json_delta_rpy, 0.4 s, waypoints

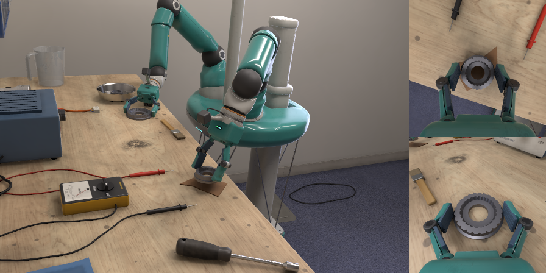R 502 193 15, 51 79 -33, 84 -54 1, 87. L 457 704 43, 43 14 -89, 31 -95 0, 64. Camera 828 1514 513, -37 -84 -39, -92 37 7

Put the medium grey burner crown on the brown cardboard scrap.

{"right": {"position": {"x": 0.3, "y": 0.1, "z": -4.3}, "rotation": {"roll": -0.3, "pitch": 0.5, "yaw": 0.0}, "grip": 0.80}, "left": {"position": {"x": 1.1, "y": -0.8, "z": -12.2}, "grip": 0.56}}
